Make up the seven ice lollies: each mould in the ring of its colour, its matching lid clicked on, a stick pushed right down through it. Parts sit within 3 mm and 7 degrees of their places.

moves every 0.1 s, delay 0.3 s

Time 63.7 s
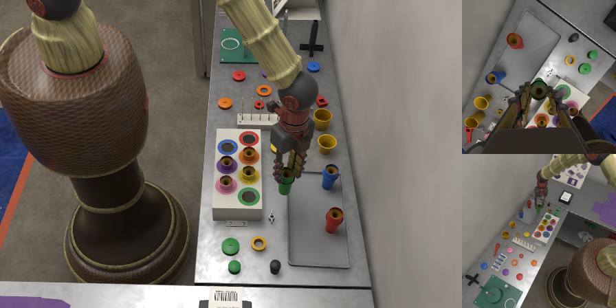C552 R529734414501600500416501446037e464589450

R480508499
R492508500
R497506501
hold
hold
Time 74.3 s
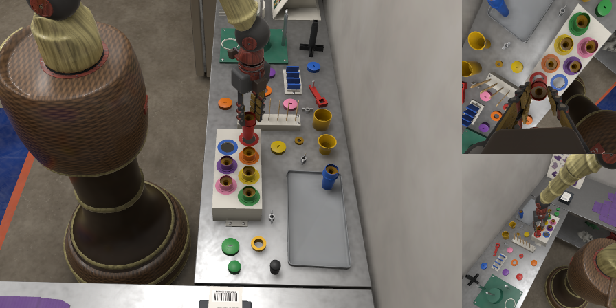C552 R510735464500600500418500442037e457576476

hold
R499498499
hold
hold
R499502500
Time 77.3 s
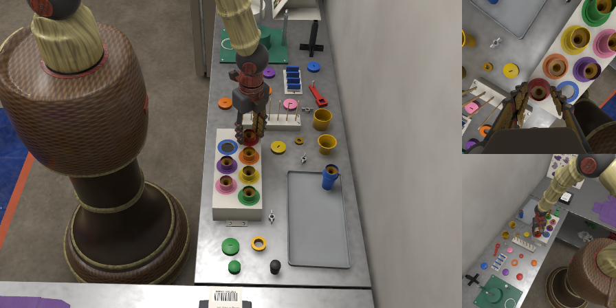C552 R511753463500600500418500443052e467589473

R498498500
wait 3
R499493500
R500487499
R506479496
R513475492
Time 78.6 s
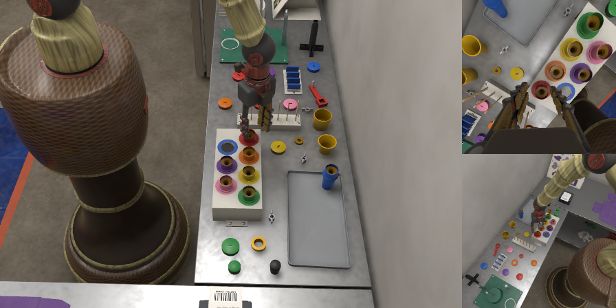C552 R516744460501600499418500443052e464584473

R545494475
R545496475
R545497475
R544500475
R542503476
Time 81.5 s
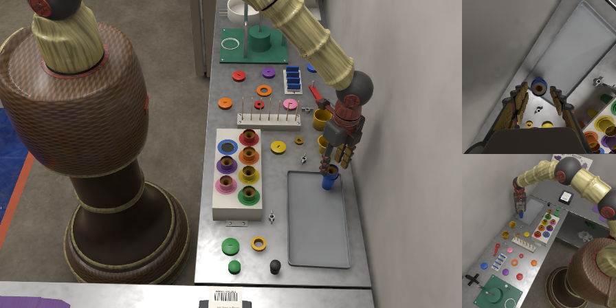C552 R567750431500600500418500443052e487616458

hold
hold
hold
hold
hold
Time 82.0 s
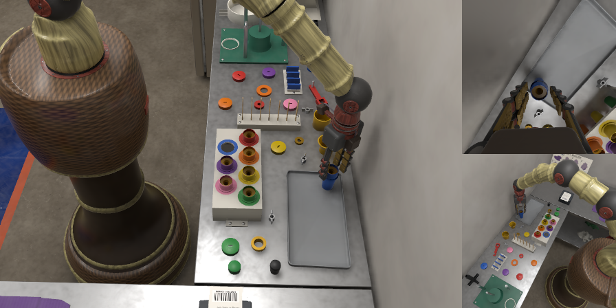C552 R567754431500600500418500443050e488619458

hold
R499498501500500500495
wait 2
R498492501
R497484501
R492471503500498499500
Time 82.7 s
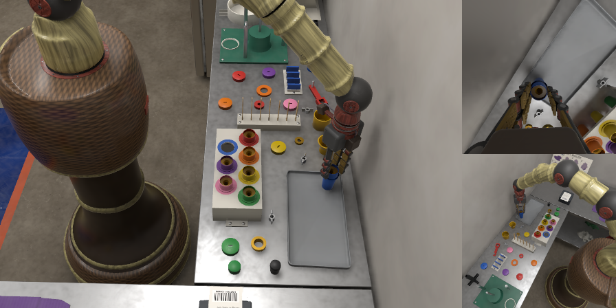C552 R567754431500600500418500443037e488619458

R484461506500496500500
R472458510500493500500
R461462513500491501500
R453470515500489501500
R450475516500488501500
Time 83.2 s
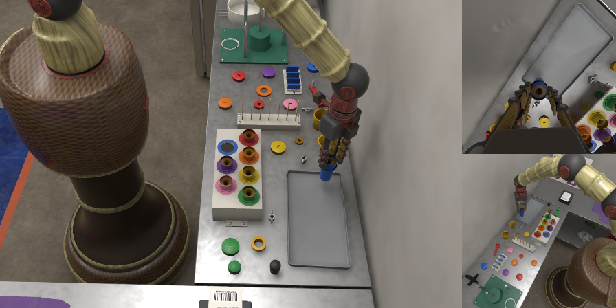C552 R562742433501600500420500440037e484609459

R448481517500487501500
R447485518500487501500
R446489518501487502500
R445491518501486502500
R445493518500486501500
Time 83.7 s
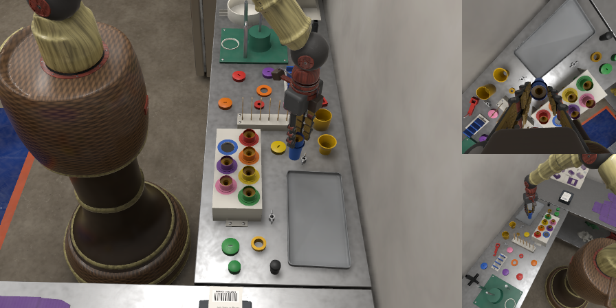C552 R538729441501600499434500425037e468587465

R445495518500487501500
R446499518500487501500
R449504516500487501500
R459513513500490501500
R471518509501493501500
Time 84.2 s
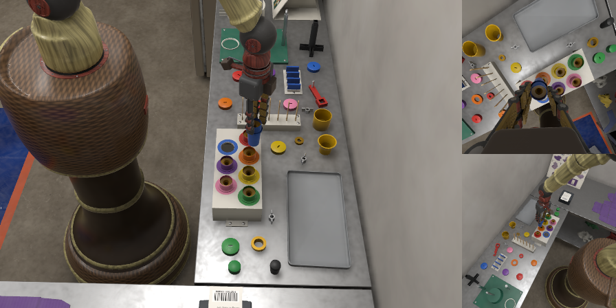C552 R510726451501600500454500411037e452573470

R484518505501496501500
R494513502
R498506500
hold
hold
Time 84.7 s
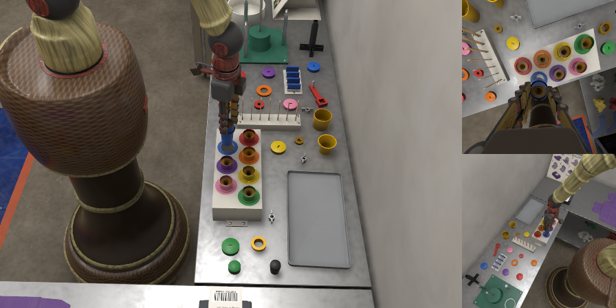C552 R495734456500600500467500406037e448572472

hold
hold
hold
R500498500
R500499499
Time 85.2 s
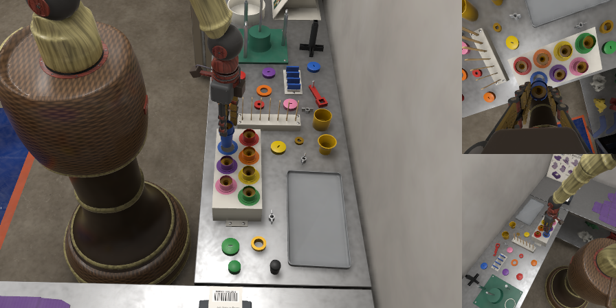C552 R494735456500600500467500406037e449573471

Re508498499
hold
hold
hold
R499501501
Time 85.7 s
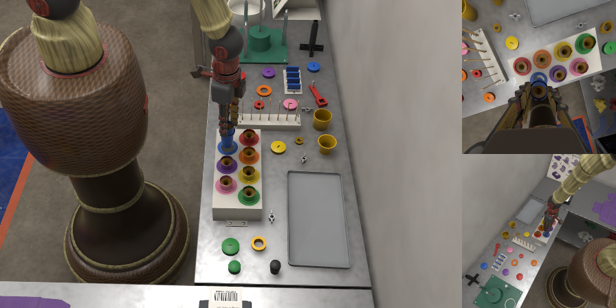C552 R495735456500600500467500406037e449573471

R499506501
R499513501
R499518500e518513496
R498522500e519517495
R499523500499500499500e519519495
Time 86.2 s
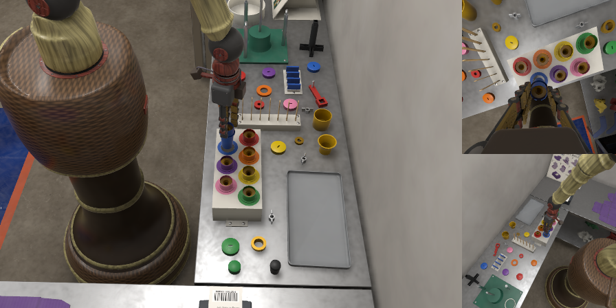C552 R495737456500600500467500406037e451574471

R498522501
R499517501
R499512500
R499507500
R499503500
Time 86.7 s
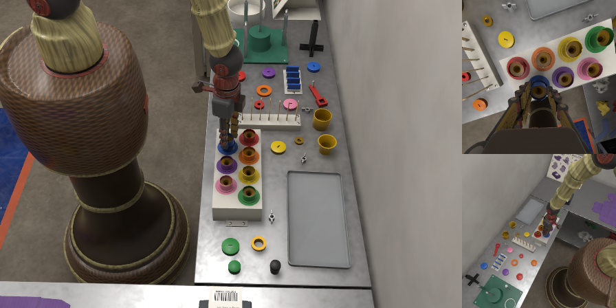C552 R495749456500600499467499406037e459581468

hold
R499499500
hold
hold
R499498500500500500515
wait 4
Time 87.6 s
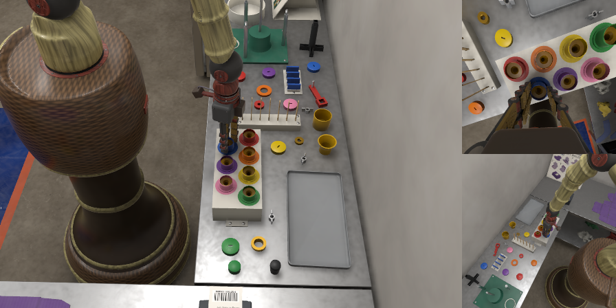C552 R495753456500600499467500406037e461585467

hold
hold
hold
hold
hold
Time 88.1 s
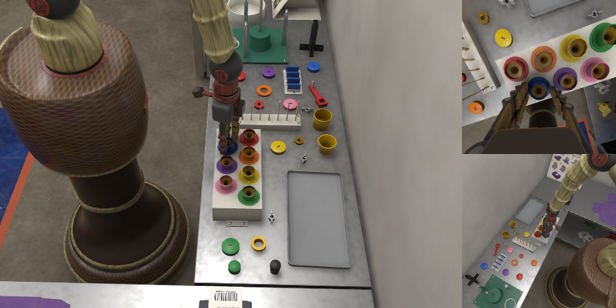C552 R495753456500600499467499406052e461585467

R499493501
R499485501500500500508
R501473506
R504465513
R509465528500501500500
R514472541500502500500
R517482550500503501500
R519489553501503500500
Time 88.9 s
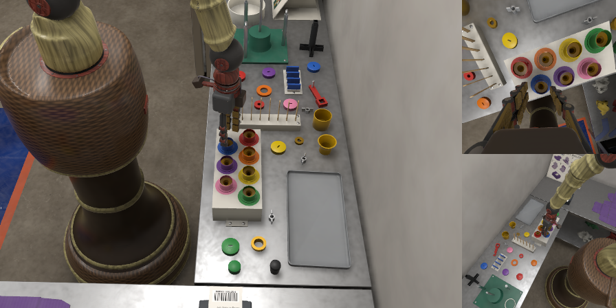C552 R496744458500600499467500406052e456578471

R519494553501503500500
R518496553
R518498553501502500500
R518501553501503500500
R518503553501503500500
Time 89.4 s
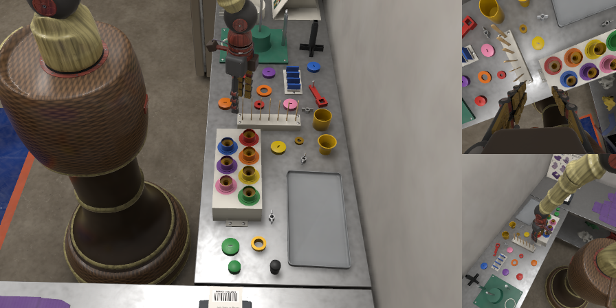C552 R505735482500600499463499407060e455573487

R519504553502502499500
R519505553502502499500
R518507552501503500500
R518510551501503500500
R518514551
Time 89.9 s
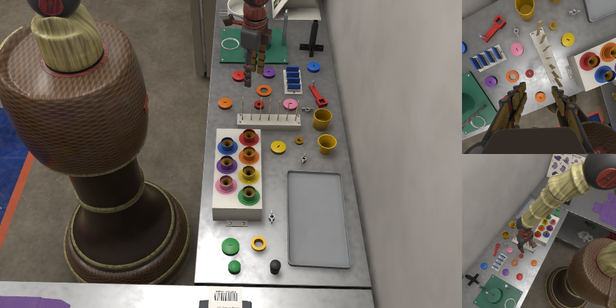C552 R515736510500600498459499409060e460577502

R517519549501502499500
R516523547501503499500
R514530542
R512536535502502500500
R507538523
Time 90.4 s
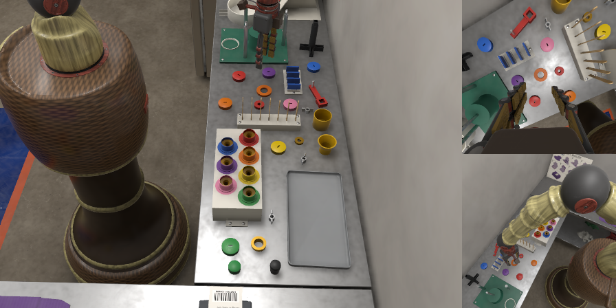C552 R526742537500600498456498410060e467588518

R504534512501501499500
R501524504
R499515500
R499506499
hold
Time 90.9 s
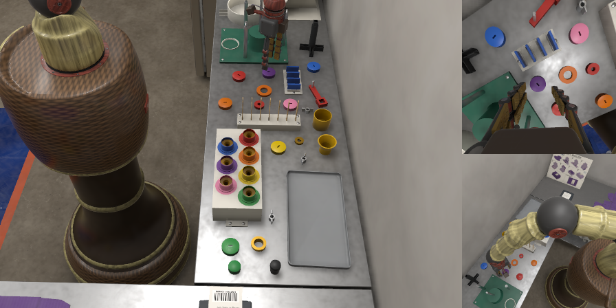C552 R532760553499600499453499412060e476605529

hold
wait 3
R499498498
hold
hold
hold
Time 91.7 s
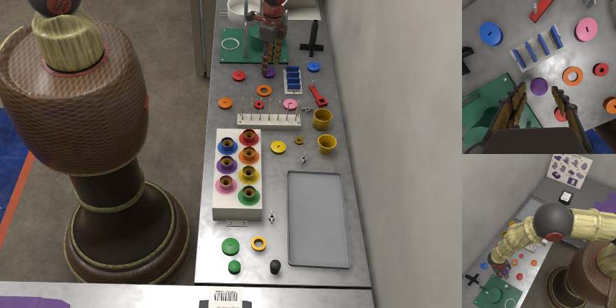C552 R532764553500600499453499412060e477608529

R499501499
R499505499
R499509499
R500510499
R500508499
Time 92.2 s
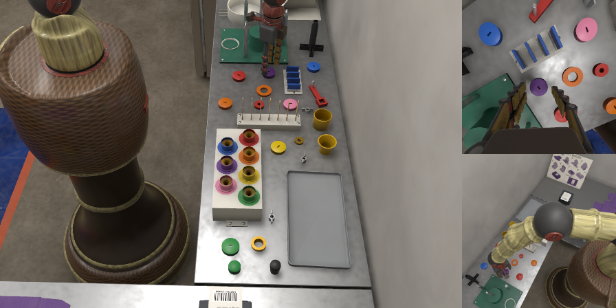C552 R532765553500600499453499412060e477608529

R499506499501500500478
R499502499
R499501499
R499499499
hold
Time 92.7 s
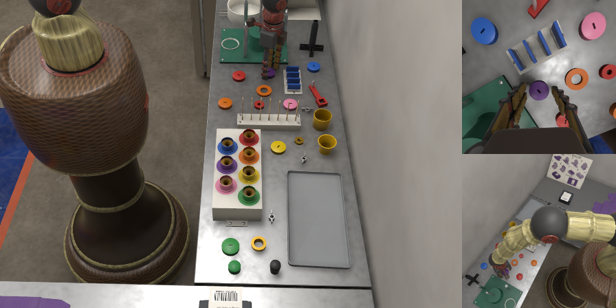C552 R532770553500600500453500412060e479612530

hold
hold
hold
hold
R499491499
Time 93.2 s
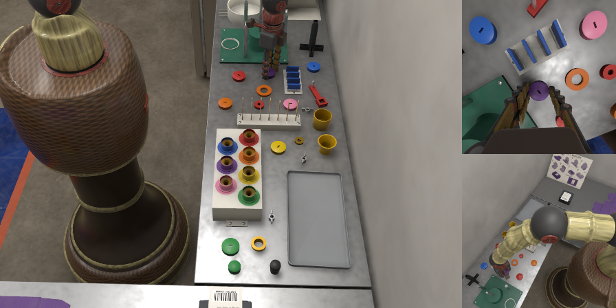C552 R532771553500600500453500412046e479613530

R499483498500499500490
R498469494500498499500
R496460489500497500500
R493453480500494500500
R490454470500490501500
